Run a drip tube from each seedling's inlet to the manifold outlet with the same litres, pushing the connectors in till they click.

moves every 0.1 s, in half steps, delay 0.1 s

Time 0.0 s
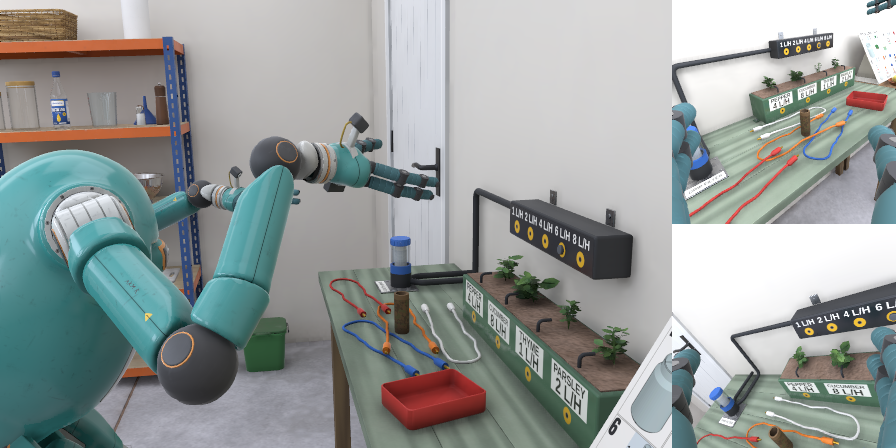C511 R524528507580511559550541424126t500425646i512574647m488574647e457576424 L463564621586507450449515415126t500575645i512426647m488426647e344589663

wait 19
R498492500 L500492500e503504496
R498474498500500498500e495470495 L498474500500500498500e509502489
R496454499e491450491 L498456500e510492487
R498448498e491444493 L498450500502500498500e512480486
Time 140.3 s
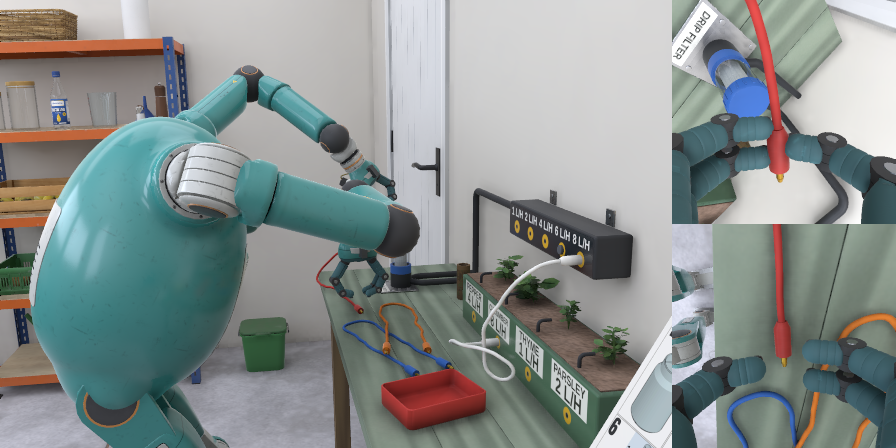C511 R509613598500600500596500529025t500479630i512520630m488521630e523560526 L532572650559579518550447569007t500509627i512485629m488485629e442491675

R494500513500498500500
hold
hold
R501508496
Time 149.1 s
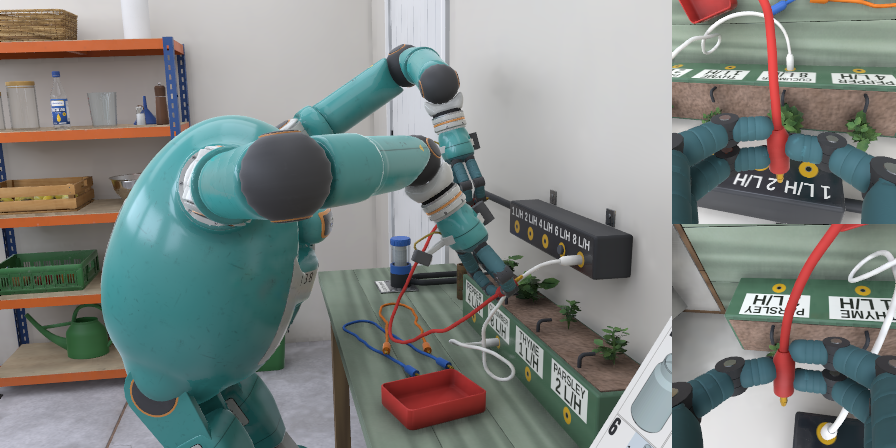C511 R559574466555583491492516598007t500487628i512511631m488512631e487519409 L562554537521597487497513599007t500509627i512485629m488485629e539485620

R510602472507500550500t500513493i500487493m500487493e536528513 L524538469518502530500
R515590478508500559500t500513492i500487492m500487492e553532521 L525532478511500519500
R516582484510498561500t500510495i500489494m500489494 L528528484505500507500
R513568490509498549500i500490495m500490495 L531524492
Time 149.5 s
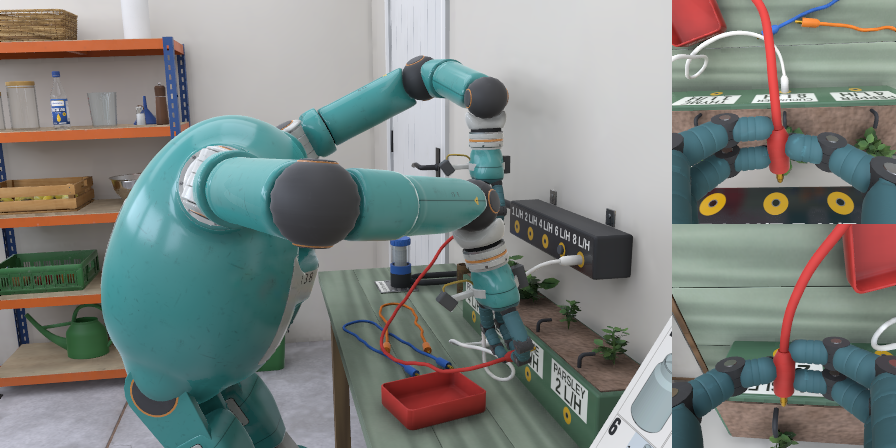C511 R561596461521598496488507599007t500487628i512511631m488512631e494527412 L567562530501600500497500600007t500509627i512485630m488485629e546493603

R513554492504500532500 L530514496500502500500
R513552494502500518500t500509495i500490494 L520510501
R514550496501500508500 L512506500
R516546498 L506502501
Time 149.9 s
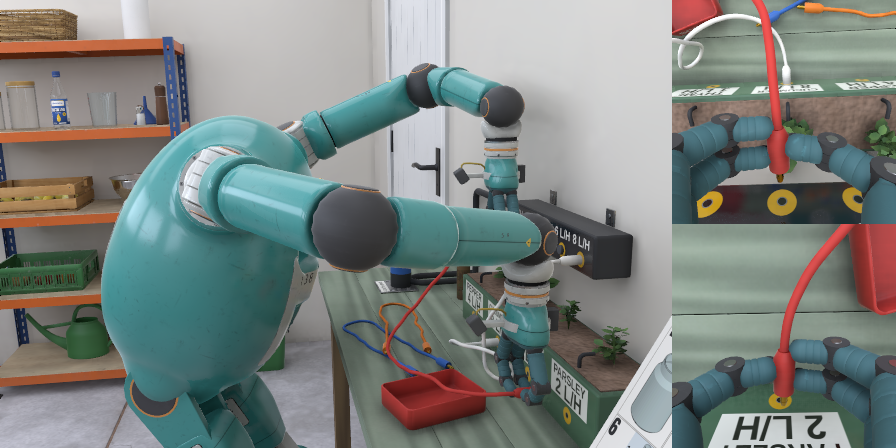C511 R563609459499600500486500599007t500487628i512511631m488512631e504535417 L573565530501600500498500600007t500509627i512485630m488485629e548497600

R516540500 L502500500
R512530500
R508520501
hold
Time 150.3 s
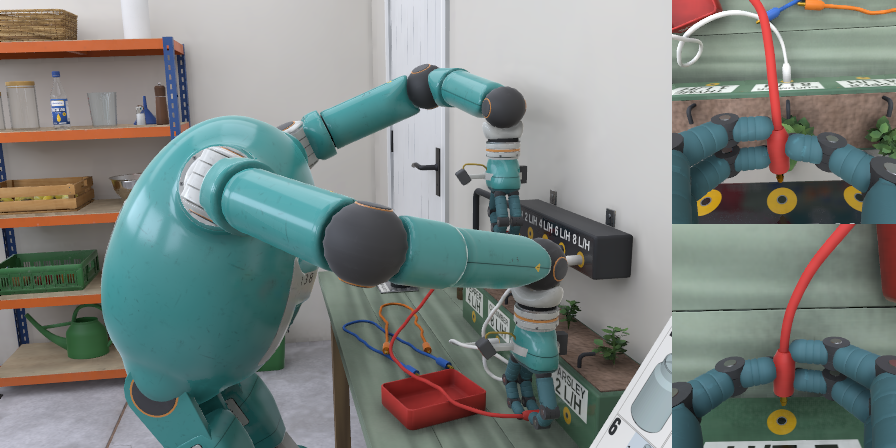C511 R566617459499600500486500599007t500487628i512511631m488512631e506540420 L573566530501600500498500600007t500509627i512485630m488485629e549497600

R502502500
hold
hold
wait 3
R504498499 L504498501
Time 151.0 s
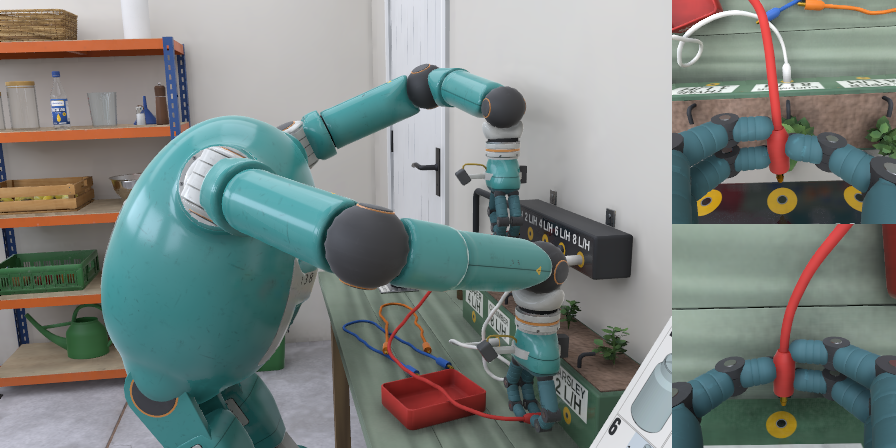C511 R567617459499600500486500599007t500487628i512511631m488512631e507541420 L573566530501600500498500600007t500509627i512485630m488485629e549497600

R510498499500498500500 L508498501500498502500
R518498500500496500500 L514500502
R520498499500496500500 L519500504498500502500
R520498499 L519500504
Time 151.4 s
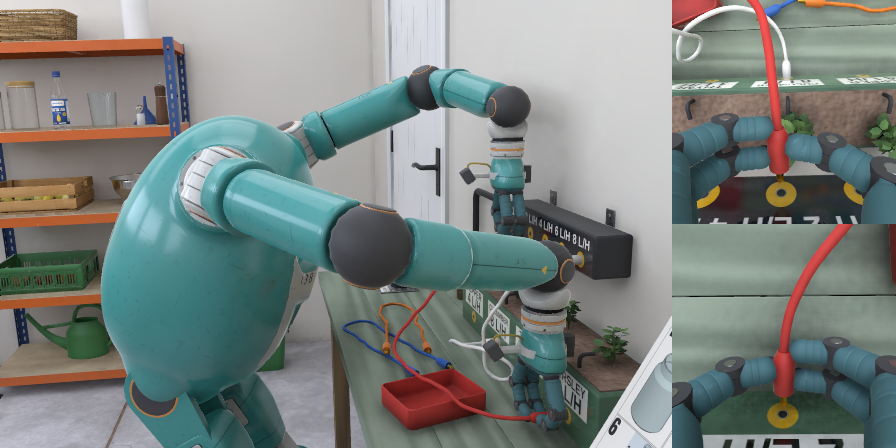C511 R569617459499600500485500599007t500487628i512511631m488512631e508541421 L575565530500600500497500600007t500509627i512485630m488485629e549498599

R518498502 L516500502500500502500
R512500502 L514500500
R508500501 L512500500
Rt500511494i500489493m500489493 L508500503
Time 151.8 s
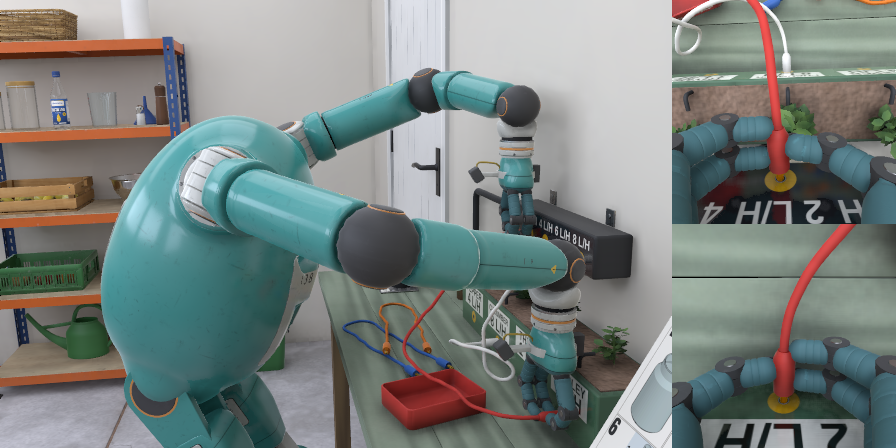C511 R572617459499600500484500599007t500487628i512511631m488512631e510542423 L579565530499600500497500600007t500509627i512485630m488485629e549500599

Rt500512494i500487493m500487493 L508500503
Rt500514492i500486492m500486492
hold
hold
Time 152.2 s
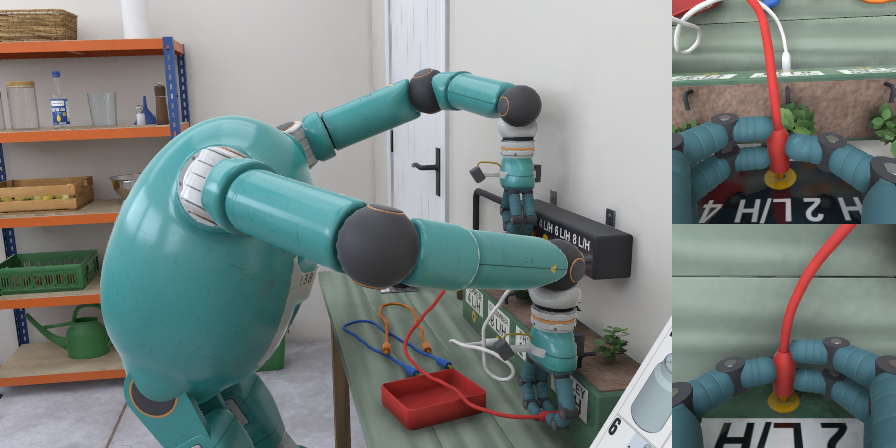C511 R572617459499600500484500599007t500488628i512511631m488512631e510542423 L579565531499600500497500600007t500509627i512485630m488485629e550500599

hold
R508498501t500519487i500481488m500482488 L510502503t500483488i500516491m500517491
R510498501t500521485i500480486m500480486 L512502502t500482486i500518490m500518490
R514498502i500479486 L517502504t500481486m500519490e498496498
R521498503m500479486 L523502507
R527496504 L525502507
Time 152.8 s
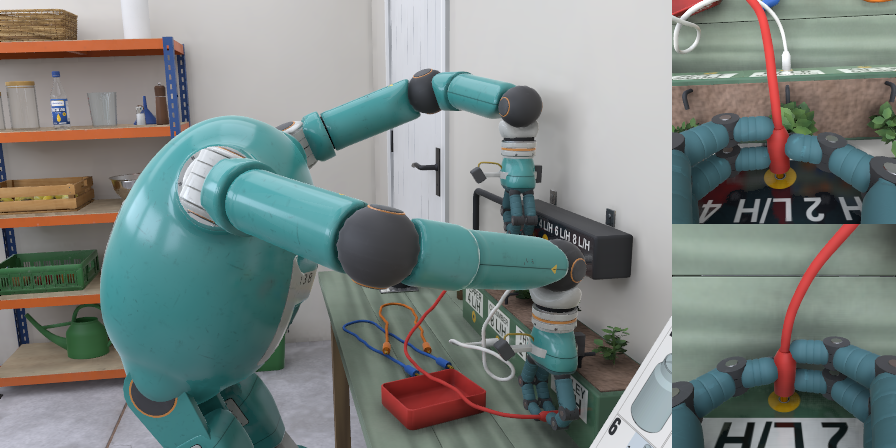C511 R573617459499600500484500599006t500488627i512511631m488512631e511542424 L580565531499600500497500600006t500509627i512486629m488485629e549500598

R527496506 L529504508i500518489
R531496506 L536504509500498498500
R535496505 L540504511
R535494505 L540504513
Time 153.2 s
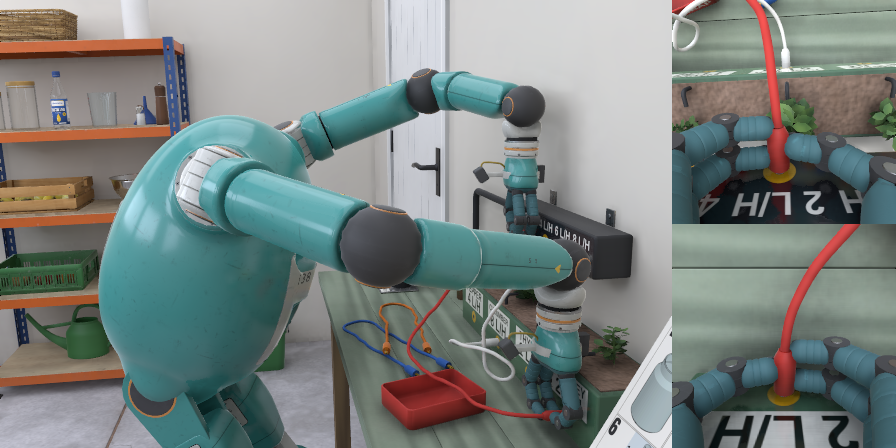C511 R574617459498600500484500599006t500488627i512511631m488511631e512542426 L581565531499600500498500600006t500509627i512485630m488485629e550501598

R529494506 L536506511
R531494506
hold
R527494506 L532504510
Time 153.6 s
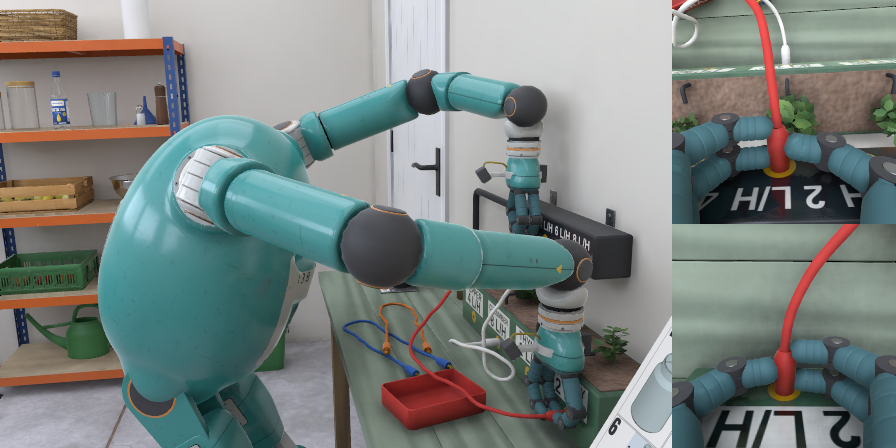C511 R575617459499600500484500599006t500488627i512511631m488512631e513543426 L582565531499600500498500600006t500508627i512485630m488485629e550501597

R521496505 L525504509
R512496502 L517502506
R504496501e500490498 L506500503
R502498502e500490498 L502500500
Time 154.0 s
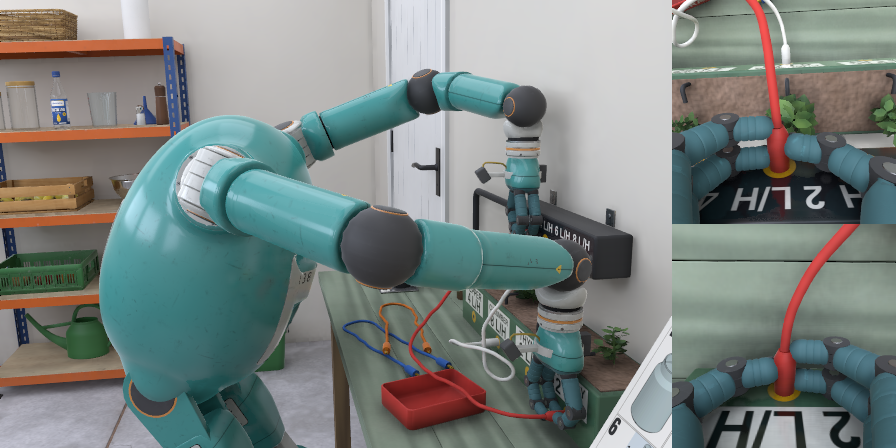C511 R575617459500600500484500599006t500488627i512511631m488512631e512542425 L582565531500600500498500600006t500508627i512485630m488485629e550501598

R500498500 L500498500
R502498502 L502498502
R506498501 L506500501
hold
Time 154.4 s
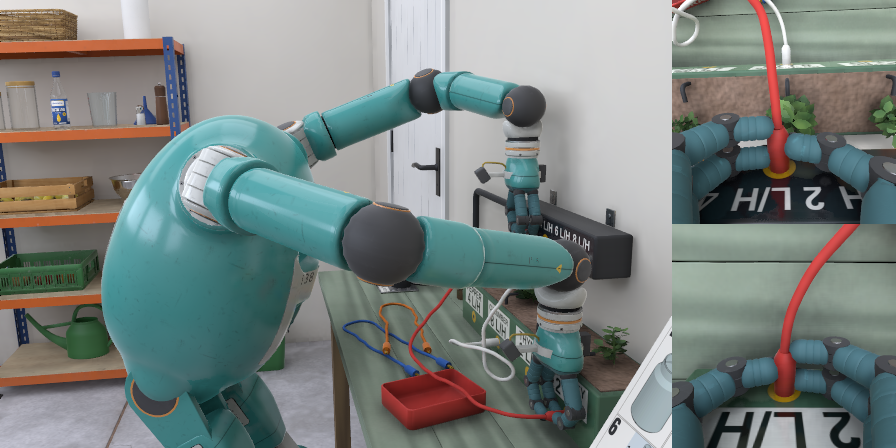C511 R575617459499600500484500599006t500488627i512511631m488512631e512541425 L581565531500600500497500600006t500509627i512486630m488485630e550500598

hold
R504498501
L504500501
Li500518489
R500498500t500514490i500486490m500486490 L502500500t500487491i500513493m500514493
R498498500t500501498i500498496m500498496 L498500500t500501498i500503498m500503498
Rt500492502i500508499m500507499 Lt500511502i500495501m500496501
